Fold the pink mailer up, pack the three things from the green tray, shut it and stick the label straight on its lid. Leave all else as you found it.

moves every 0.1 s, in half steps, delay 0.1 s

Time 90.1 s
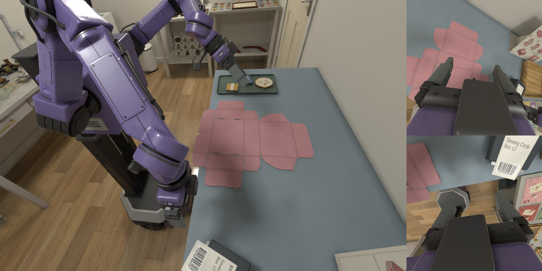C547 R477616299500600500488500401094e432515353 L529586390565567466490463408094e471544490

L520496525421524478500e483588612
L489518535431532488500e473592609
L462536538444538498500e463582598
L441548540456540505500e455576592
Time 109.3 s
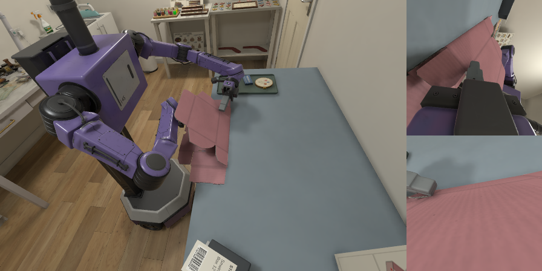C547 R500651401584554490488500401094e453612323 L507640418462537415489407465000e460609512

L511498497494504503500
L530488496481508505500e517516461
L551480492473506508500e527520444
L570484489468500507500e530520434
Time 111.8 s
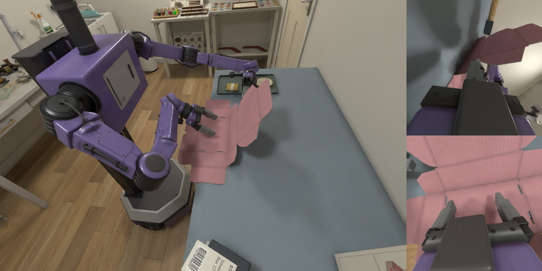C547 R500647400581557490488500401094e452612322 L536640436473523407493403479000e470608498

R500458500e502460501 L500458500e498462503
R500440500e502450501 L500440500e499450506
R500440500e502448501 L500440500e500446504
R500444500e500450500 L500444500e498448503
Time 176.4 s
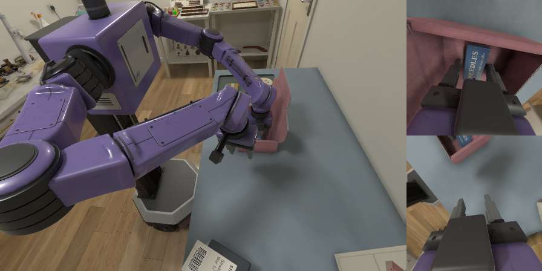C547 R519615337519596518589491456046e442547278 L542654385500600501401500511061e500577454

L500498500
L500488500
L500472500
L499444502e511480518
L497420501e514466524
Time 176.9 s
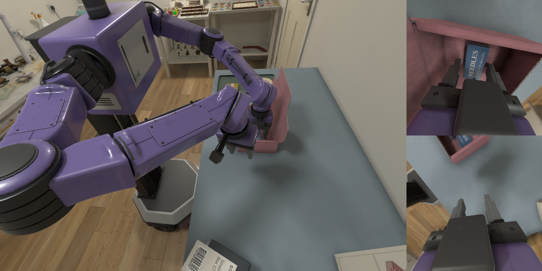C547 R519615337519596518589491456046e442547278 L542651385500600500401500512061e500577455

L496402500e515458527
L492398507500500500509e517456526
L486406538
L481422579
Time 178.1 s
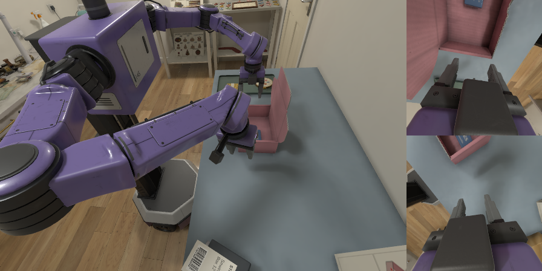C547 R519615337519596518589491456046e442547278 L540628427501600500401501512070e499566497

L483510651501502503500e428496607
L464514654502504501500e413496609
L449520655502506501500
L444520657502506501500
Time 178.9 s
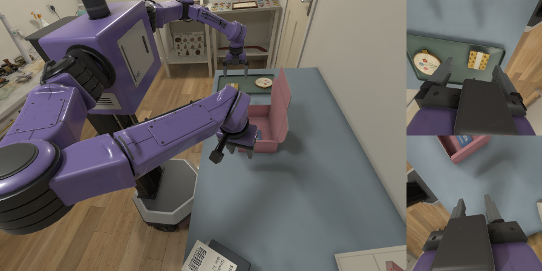C547 R519615337519596518589491456046e442547278 L528633477500600500401500517094e470561531

hold
hold
hold
hold
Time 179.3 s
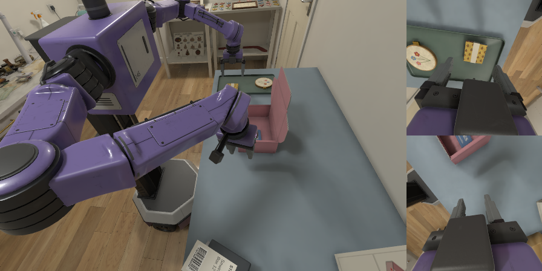C547 R519615337519596518589491456046e442547278 L527634481500600501402500518094e464560534

hold
hold
hold
L499524497498500499487
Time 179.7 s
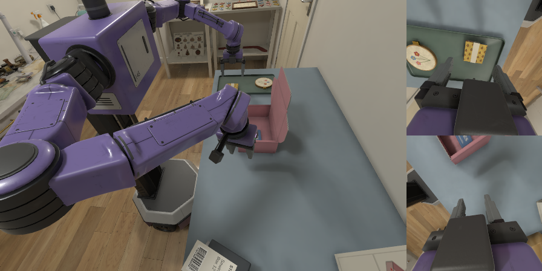C547 R519615337519596518589491456046e442547278 L526633481500600501402500518094e464560534

L500548496
L498570496
L498574495498502499500e513526489
L499568497e509524492
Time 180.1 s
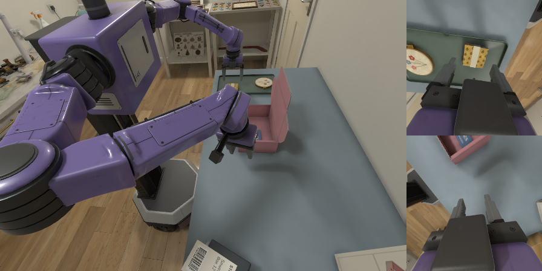C547 R519615337519596518589491456046e442547278 L526641481500600500402500518081e465561533

L499558497e507524492
L500546500500500500500
L500536500
L500526500
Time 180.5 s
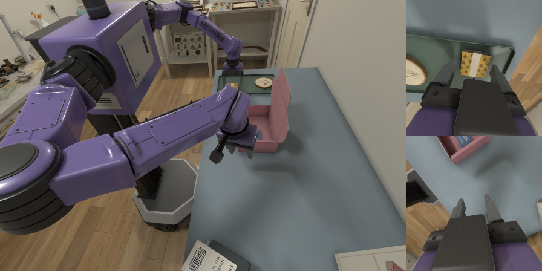C547 R519615337519596518589491456046e442547278 L526651480500600500402500519081e467565532

L498516499
hold
hold
hold
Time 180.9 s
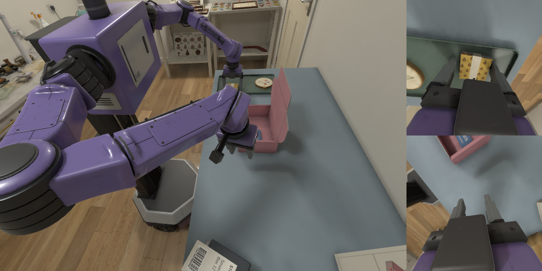C547 R519615337519596518589491456046e442547278 L526653480500600500402500519081e468566531

L500500500500500500460
L502500501500500500460
L500500500500500500460
L500500500500500500490
L500500500500500500490
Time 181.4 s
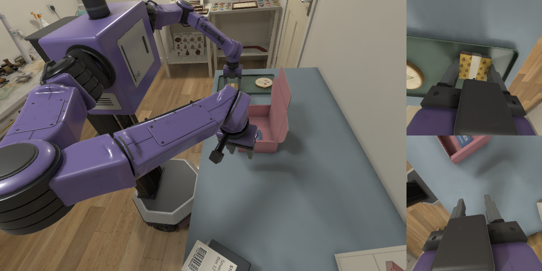C547 R519615337519596518589491456046e442547278 L526653480500600500402500519064e468566531

L500500500500500500490
L500492500
L500482500
L500460500
L500434500
L500430500
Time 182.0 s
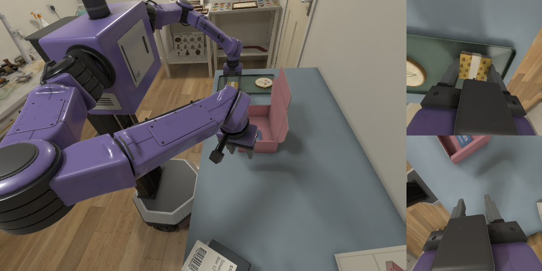C547 R519615337519596518589491456046e442547278 L526650480500600500402500519064e467565532

L500450500
hold
hold
L500500500
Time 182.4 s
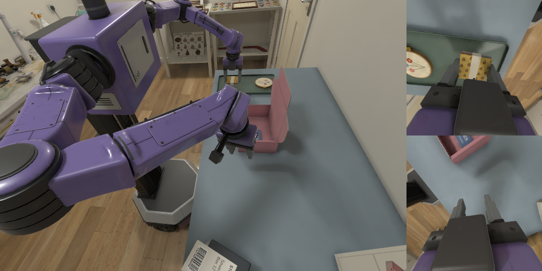C547 R519615337519596518589491456046e442547278 L526642480500600500402500519064e466562533

hold
L502496492
L517472457500496500500
L534448416500494500500e555510467
L547432380500492500500
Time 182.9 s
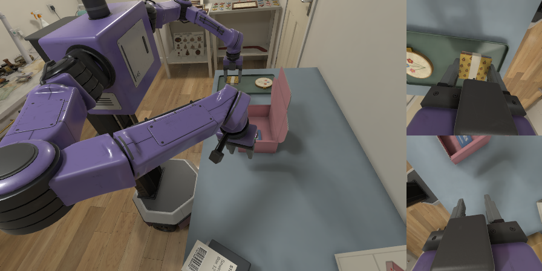C547 R519615337519596518589491456046e442547278 L527641479500600500402500518064e467562532

L553434362500492500500
L556450352500492500500
L556468348500492500500e603510395
L545482344e593512387
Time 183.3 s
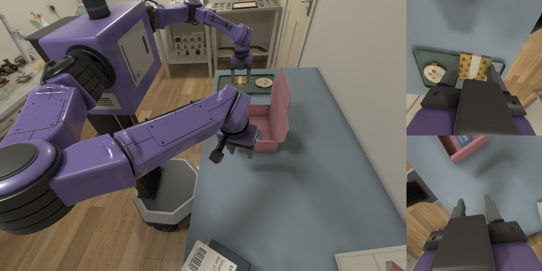C547 R519615337519596518589491456046e442547278 L535631458500600500401500514064e482564522

L531490339e584510380
L517492335e572506377
L511496334e561506371
L512512337e548512366
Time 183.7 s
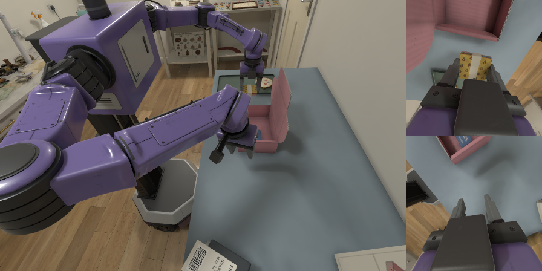C547 R519615337519596518589491456046e442547278 L541628432499600500401499511064e496565502

L514534349e534522367
L514560393e516532399
L512578442e501542436
L508590482e492546470
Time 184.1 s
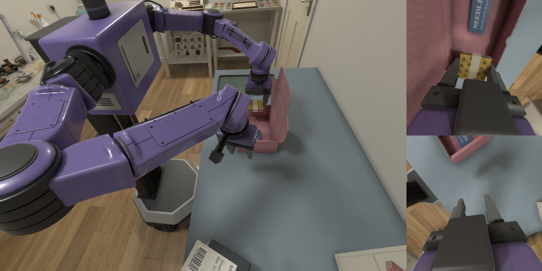C547 R519615337519596518589491456046e442547278 L543632407499600500401499511064e503568480

L505592498e489544482
L505582503e489538487
L503566502e490532490
L501546503
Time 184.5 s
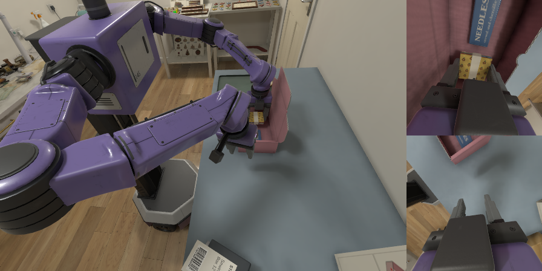C547 R519615337519596518589491456046e442547278 L545646405499600500401499511064e502575475

L499530502
L499518502
hold
hold
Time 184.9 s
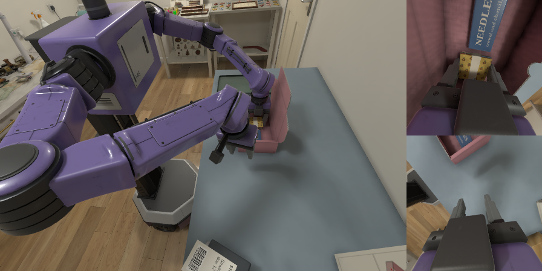C547 R519615337519596518589491456046e442547278 L545653405500600500401500511064e501578474

hold
hold
L499500502500498500517
hold
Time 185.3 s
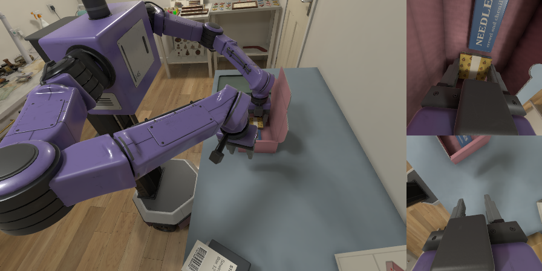C547 R519615337519596518589491456046e442547278 L545653405500600500401500511064e501578474

hold
hold
L500494500
L500482500
L498458499
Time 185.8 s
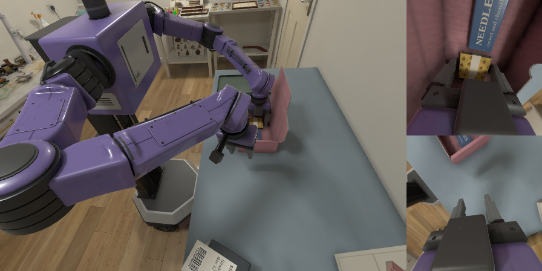C547 R519615337519596518589491456046e442547278 L545653405500600500401500510081e501578474

L497432501e508470518
L496410500e509462521
L495398502e509458521
L489402524500502500489
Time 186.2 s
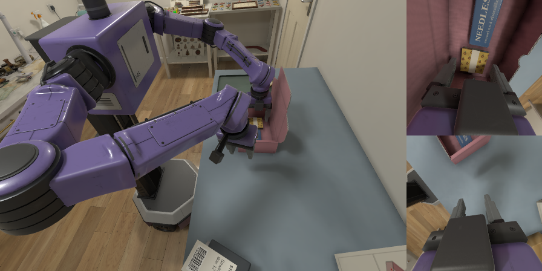C547 R519615337519596518589491456046e442547278 L545644405500600500401500510081e502574476

L483412566
L481438611e480464613
L483468644e464480629
L488492659e450492628
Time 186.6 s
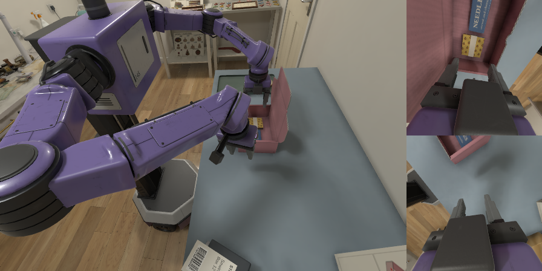C547 R519615337519596519589491456046e442547278 L542629413501600499401501511070e502566487

L493504664e440496622
L513508656501500503524e440500602
L542512645e452502572
L570516636502502501500e469502542
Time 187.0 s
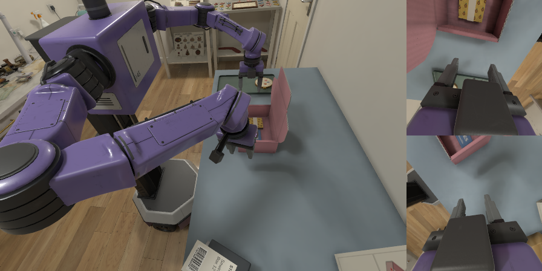C547 R519615337519596518589491456046e442547278 L541628438501600499401501511085e493565508

L586518632502504501500e484504521
L592516630e492504509
L595516629500504500500e498506499
Re500506500 L595516629e507508488
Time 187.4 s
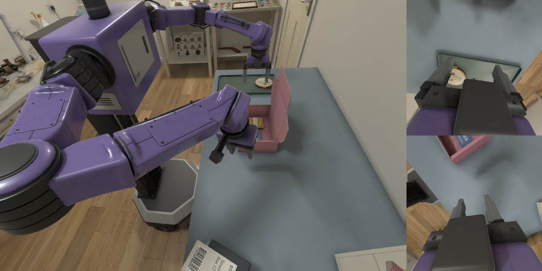C547 R519615337519596518589491456046e442547278 L554631460499600499401500513094e489566513

L593516628501504498500e516508477
L577514608e517508473
L549508567
hold
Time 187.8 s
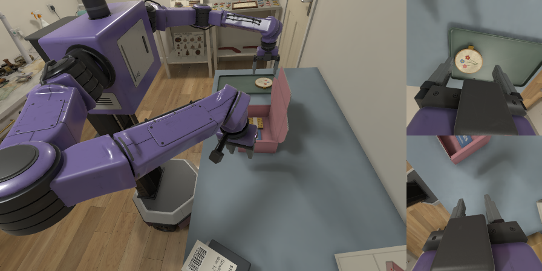C547 R519615337519596518589491456046e442547278 L569633481499600499401499515094e491567510

L505500507
hold
hold
hold
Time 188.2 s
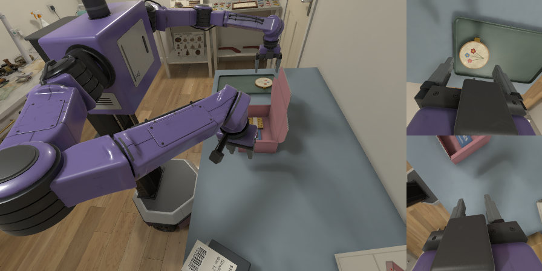C547 R519615337519596518589491456046e442547278 L572634484500600499401500515094e492567509

hold
hold
hold
L497522473500500500460
L495546449500500500460
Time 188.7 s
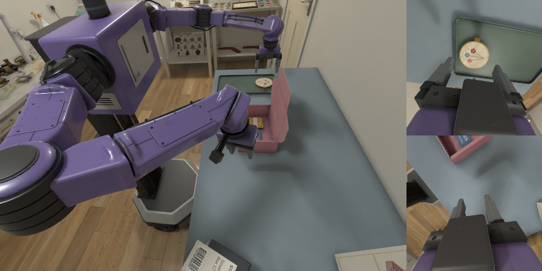C547 R519615337519596518589491456046e442547278 L572634484500600500401500515094e492567509

L491568426500498500460
L490572423500498500470
L493566443
L496556470
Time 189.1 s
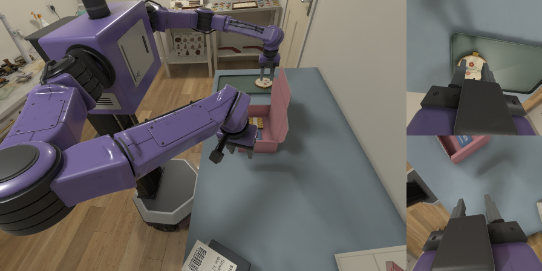C547 R519615337519596518589491456046e442547278 L570643475500600500401500514030e494570504

L498546492e503526483
L499538497
L500524500
L500516500
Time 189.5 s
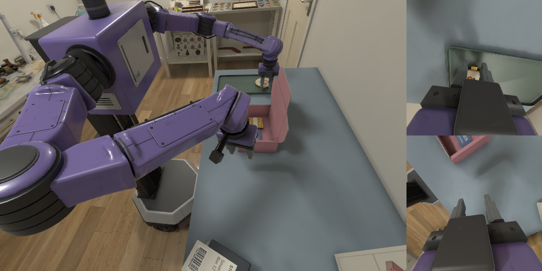C547 R519615337519596518589491456046e442548278 L570651471500600500401500514030e495574501

hold
hold
hold
L500500500500500500470
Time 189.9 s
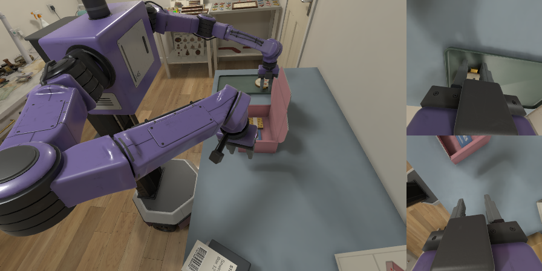C547 R519615337519596518589491456046e442548278 L570653471500600500401500514030e495575500

hold
hold
hold
hold
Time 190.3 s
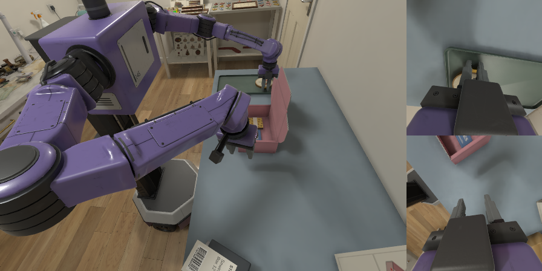C547 R519615337519596518589491456046e442548278 L570653471500600500401500514015e495575500

hold
L498498499
L498488499
L500472500
L500446500
L500428500
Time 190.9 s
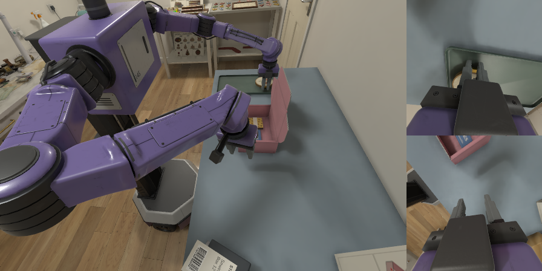C547 R519615337519596518589491456046e442548278 L570651471500600500401500514015e494575501

L499440502
L499464502
hold
hold
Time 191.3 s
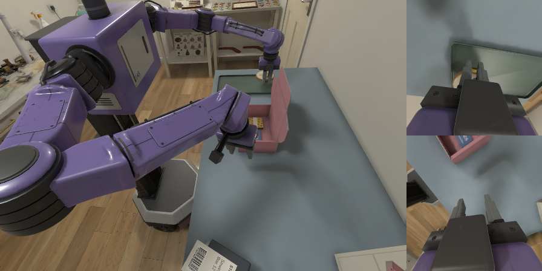C547 R519615337519596518589491456046e442548278 L570642471500600500401500514015e494570504

L500500500
hold
L482486483
L453462453500498500500e487490527
L425440425e480482539
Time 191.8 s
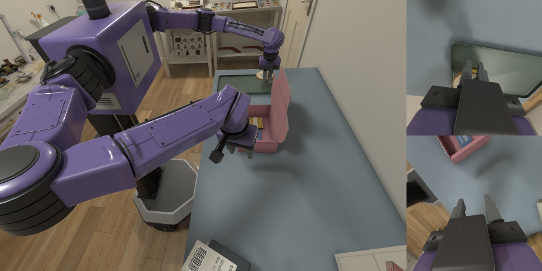C547 R519615337519596518589491456046e442548278 L570642471500600500401500514015e494570504

L406430410500496500500e481478538
L397440402e487476527
L391458397e495482513
L398478387501498503500e507492492
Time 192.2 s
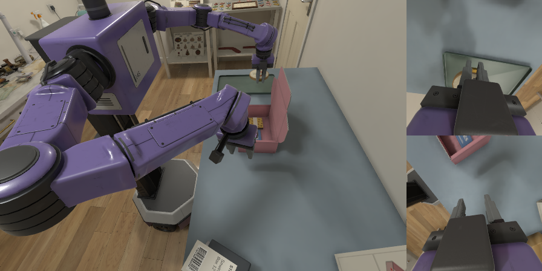C547 R519615337519596518589491456046e442548278 L556632458501600500401501512015e491566510

L419488376e524496465
L446492364e542500434
L474494352e552502408
L489496345e554504388
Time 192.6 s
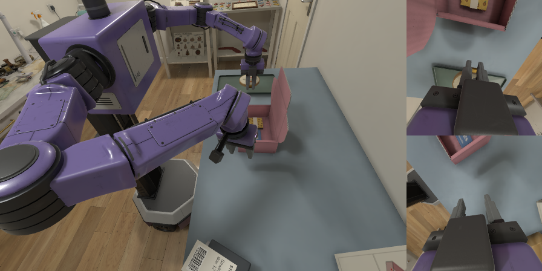C547 R519615337519596518589491456046e442547278 L542629439500600500401500511015e494565507

L497496342e548502378
L500496341e540502369
L500496341e530502361
L503506343e517506356
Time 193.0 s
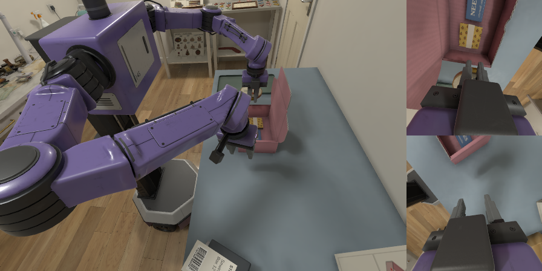C547 R519615337519596518589491456046e442548278 L541628413499600501401499511015e502566487

L508524348e504514351
L512544378e492522372
L511558424e486530414
L511566469e486532455
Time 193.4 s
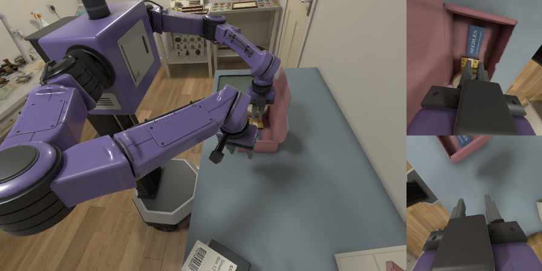C547 R519615337519596518589491456046e442548278 L542631388499600501401499511015e504567462

L508570493e487534479
L508568502e487532486
L505560503
L502548501
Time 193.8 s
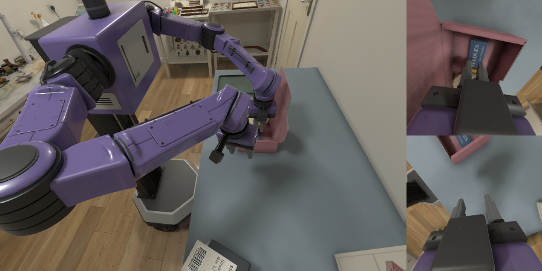C547 R519615337519596518589491456046e442547278 L543642384500600500401500511015e502573456

L500536500
L500524500
hold
hold
